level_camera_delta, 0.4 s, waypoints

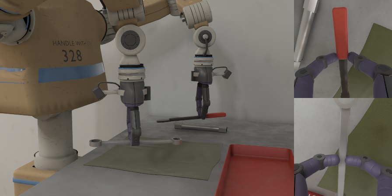R -31 221 773, 2 100 0, -16 0 99, 7, tips 0 -13 129, 0 10 130. L 172 208 1077, -1 100 -1, 10 -1 -99, 15, tips 0 15 145, 0 -16 146. Base. Camera 286, 0 15 99, 100 0 0

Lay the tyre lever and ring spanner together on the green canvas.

R530500550501456499493t500506497i500490495 L486498506500459502485t500488495i500517493 B501500500
